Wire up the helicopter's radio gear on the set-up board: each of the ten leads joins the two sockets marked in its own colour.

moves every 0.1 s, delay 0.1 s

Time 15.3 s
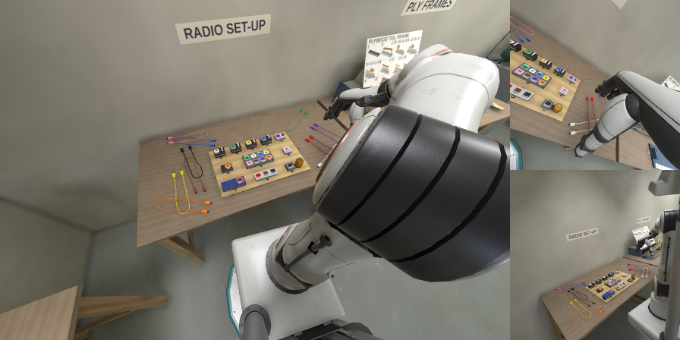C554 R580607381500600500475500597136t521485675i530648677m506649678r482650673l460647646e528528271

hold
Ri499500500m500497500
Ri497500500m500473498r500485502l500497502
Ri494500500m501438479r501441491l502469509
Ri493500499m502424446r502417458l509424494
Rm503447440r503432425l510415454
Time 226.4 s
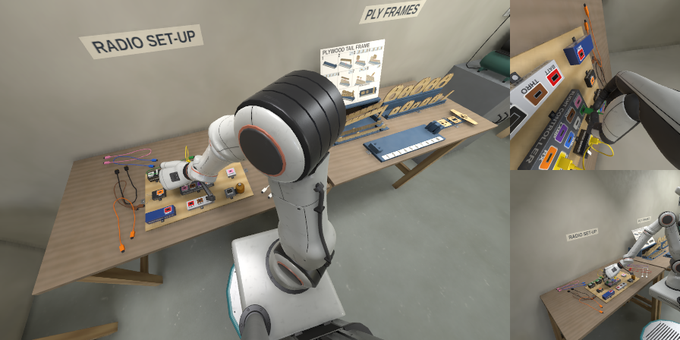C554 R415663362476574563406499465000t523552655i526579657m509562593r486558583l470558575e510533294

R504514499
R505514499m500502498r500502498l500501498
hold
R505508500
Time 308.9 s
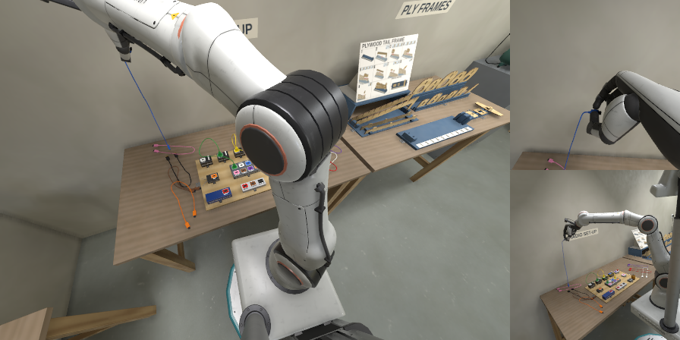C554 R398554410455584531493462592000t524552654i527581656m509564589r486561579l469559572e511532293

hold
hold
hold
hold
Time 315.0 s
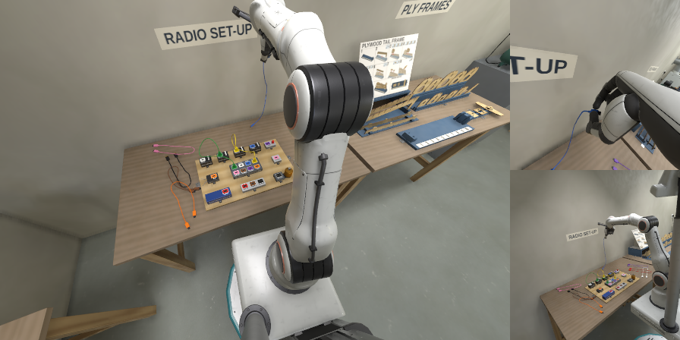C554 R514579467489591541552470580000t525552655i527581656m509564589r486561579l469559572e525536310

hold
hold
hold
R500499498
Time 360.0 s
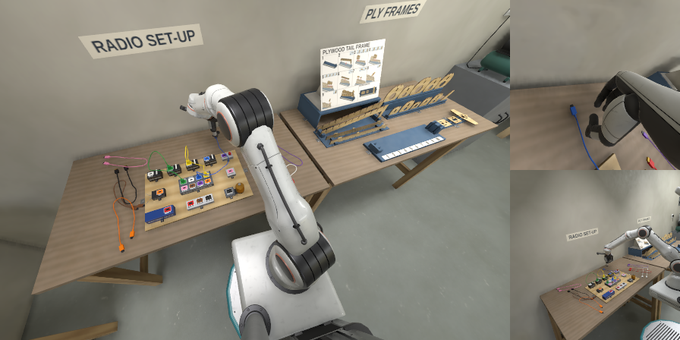C554 R451667441497600500542501591008t524546654i525588656m509561605r486557594l470556585e495558330

R501499499
hold
R500500500501501500500
R496501500502508501500
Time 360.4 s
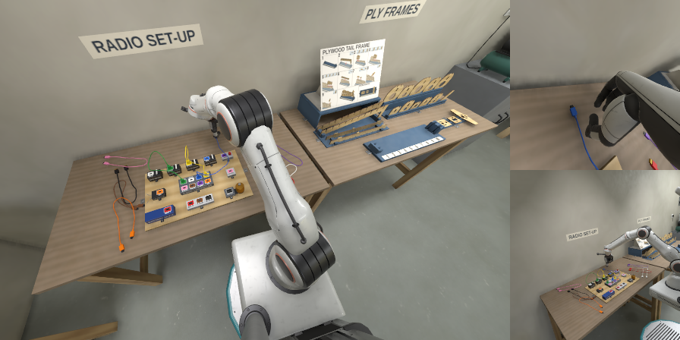C554 R451667441497600501542500591008t524546654i525588656m509561605r486557594l470556585e495558330

R491502501502516502500
R489504501503519503500
R490505502503518503500
R492505501503518502500
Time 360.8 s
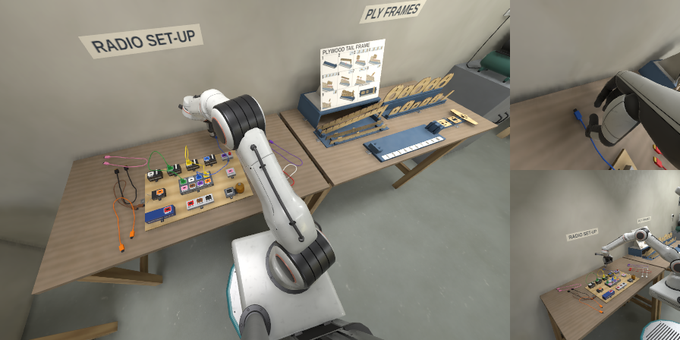C554 R447669442494600506562499579008t524546654i525588656m509561605r486557594l470556585e490564333

R493505501503517502500
R494506500502516502500
R496506500502515502500
R496507500502514502500
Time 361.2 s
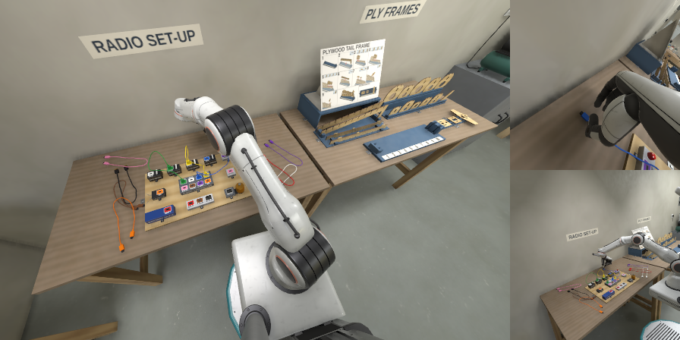C554 R444671443493599511580499560008t524546654i525588656m509561605r486557594l470556585e484573335

R496507500502513502500
R498507500502510502500
R499506500501507501500
R499506500
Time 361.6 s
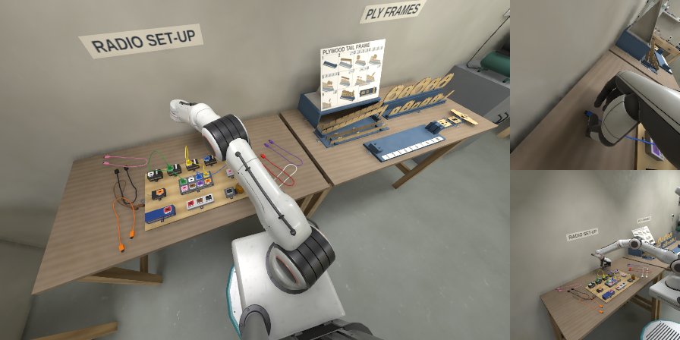C554 R442675443492598516589500545008t524546654i525588656m509561605r486557594l470556585e481580338

R499506500
R500505500
R501505499
R501505499
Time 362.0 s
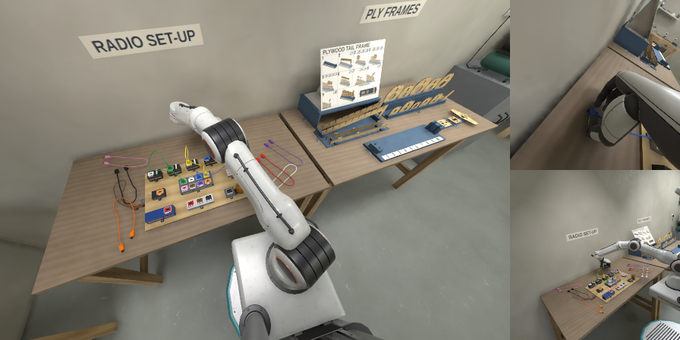C554 R441678443493599516590500543008t524546654i525588656m509561605r486557594l470556585e480583338

R501503500
R501503500
R501504499t501500501
Ri500500501
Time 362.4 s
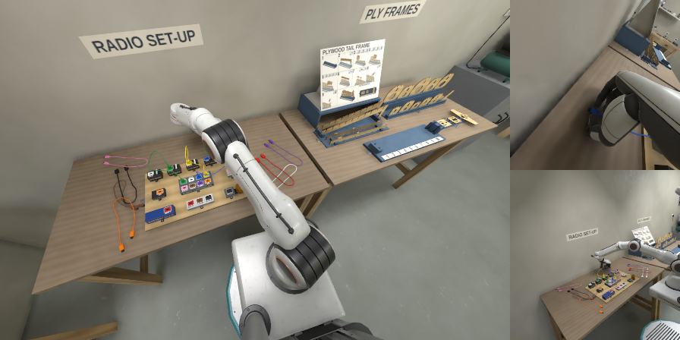C554 R441679444493598516590500543007t524546653i525588656m509561605r486557594l470556585e480583339

hold
Rt501499502
hold
Rt500501502i500498501
Rt500504501i500496501
Ri500495501
Ri500495500
Rt500502500i500495500
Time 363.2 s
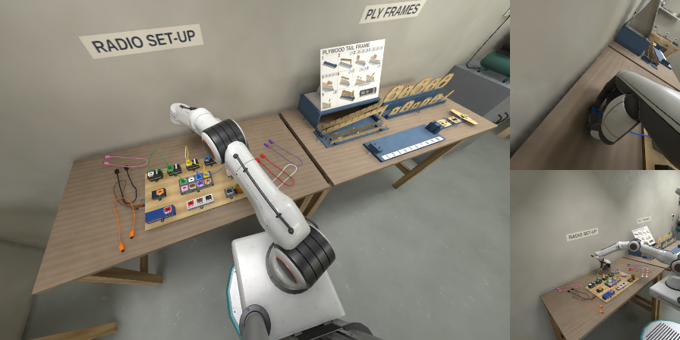C554 R441679444493598516590500543001t524550654i525584656m509561605r486557594l470556585e480583339

Rt500498500i500499500
Rt500501499i500498499m500501499r500500499l500500499
Rt501504499i501496498m500500496r500500496l501500496
Rt501506498i501494497m500500495
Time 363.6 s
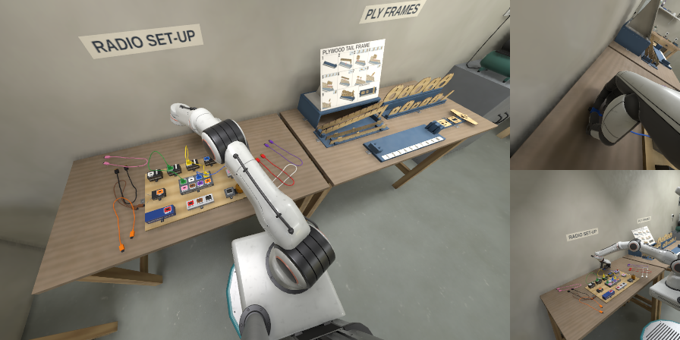C554 R441679444493598516590500543001t524550653i526582656m509562604r486557593l470556584e480583339

R501500499m500500495r500500496l501501496
R502496499t501506498i501494498m500500495r500500496l501501496
R502491499m500500496r500501496
R501485499t501506498m500500496r500501496l500501497
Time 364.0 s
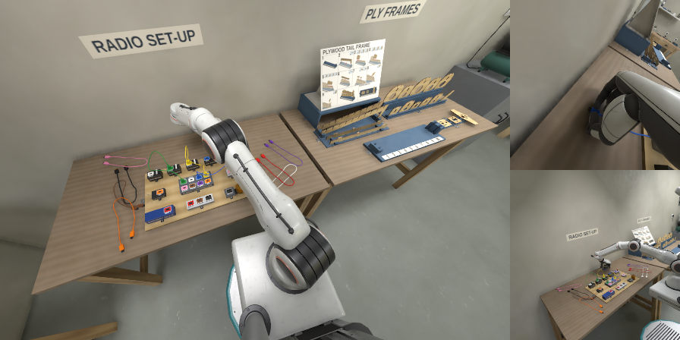C554 R441678443493599515590500543000t525550653i526581656m509562597r486557587l470557578e480583338

R501481499t500503499i500497499m500500496r500501496l500501497
R501478499t500503500i500498500m500500496r500501496l500501497
R501478499m500501497
R501481500i501497499m500502498r499502498l500501499
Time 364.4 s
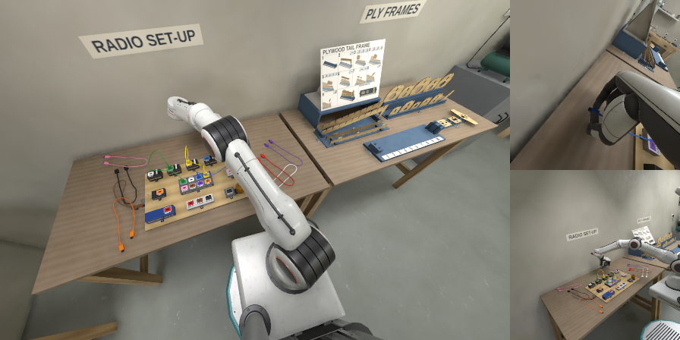C554 R441670443493598516590500543000t524550654i526581657m510562592r486558582l470558575e481579337

R501490500t501504498i501496498m500501500r499502499
R501496499
hold
hold
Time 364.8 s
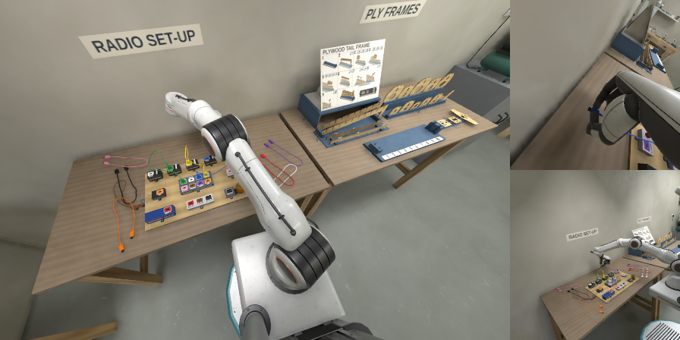C554 R441666443493599515590500543000t524551654i526581656m509563591r486560581l469559574e481578337

hold
hold
R502499499
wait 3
R500487493
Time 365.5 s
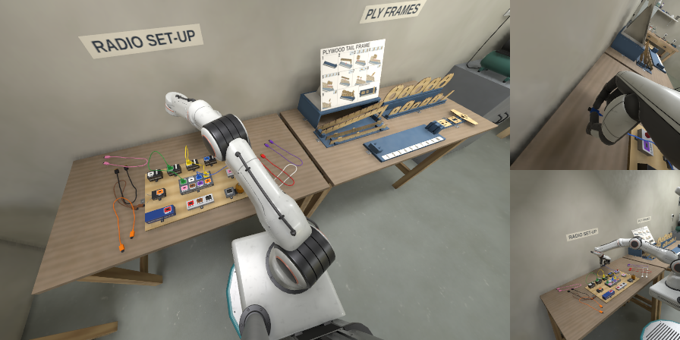C554 R441666443493599516590500543000t524551654i526581656m509563591r486560581l469559574e482578337

R499475486501499501500
R498465482502495500500
R498463480501491499500
R497464480502487498500t501505498i501495498m500501499r500501499l500500499
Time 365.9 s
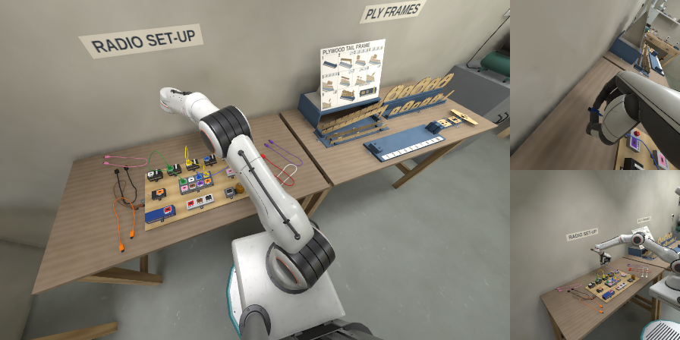C554 R440653436491598517587499550000t524551654i526581656m509563591r486560581l469559574e485564329

R498468481503483497500t501506498i501494498m500501498
R498471483504481496500t501507497i501494497r500501498
R498470484505481496500t501508497i501493497
R498470483505480497500t501509496i501492496l501501499
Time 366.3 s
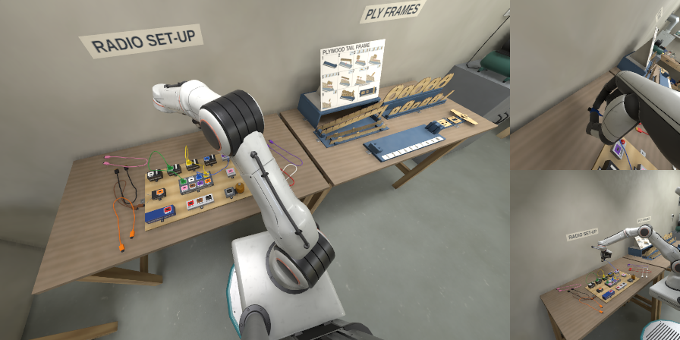C554 R438640429491597521569491572000t524551654i526580657m509564590r486561580l469559573e492549317

R498470483505479498500
R499470483506478498500
R499471484507478498500
R499471483507477499500
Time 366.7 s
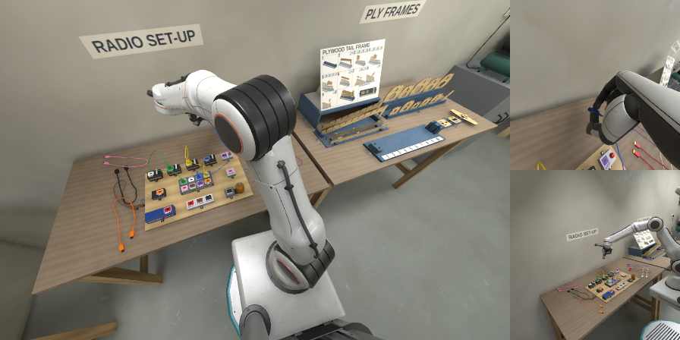C554 R437627423487595527541480589000t524551654i526580657m509564590r486561579l469560572e503538304

R500469482508475499500
R501468482509475499500
R500468481509474499500
R499467481510474498500
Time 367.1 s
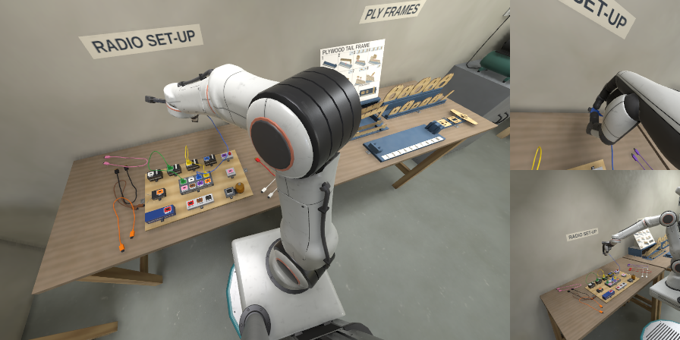C554 R435614415478592533504467594000t524551654i526580657m509564590r486561579l469560572e517531290

R500466481511474498500
R499467481510475498500
R499467482511475498500
R500467482512475497500
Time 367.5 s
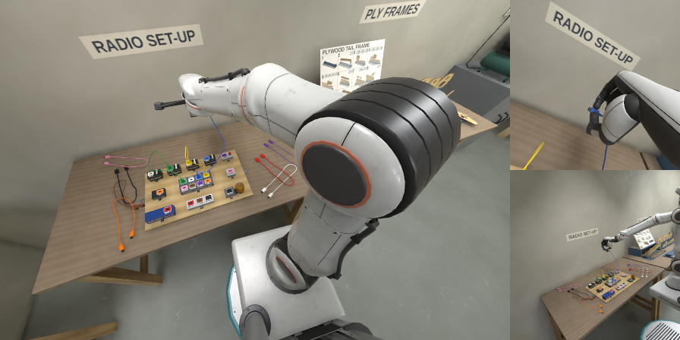C554 R434599407469587538467452582000t524551654i526580657m509564589r486561579l469560572e528528279

R501467480512475496500
R502467478512476495500
R504469476512476493500
R508478476510476491500
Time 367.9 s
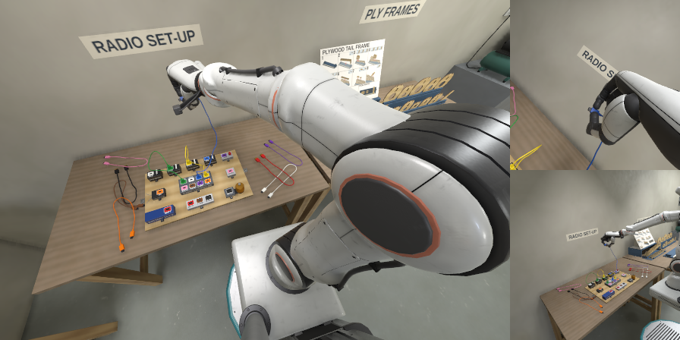C554 R434585397462582542436444553000t524551654i526580657m509564589r486561579l469560572e534528270

R513490478508478490500
R519505480505478488500
R524518481503479486500
R531530480501480484500
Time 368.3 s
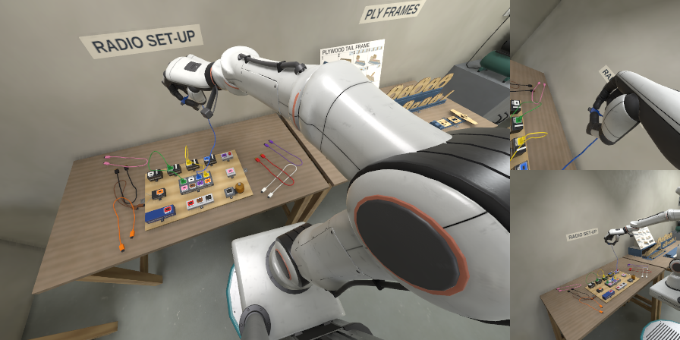C554 R441587387464585538414454522000t524551654i526580657m509564589r486561579l469560572e535528266

R534537479499482483500
R533543481497484483500
R529547484494485484500
R525551488491484484500
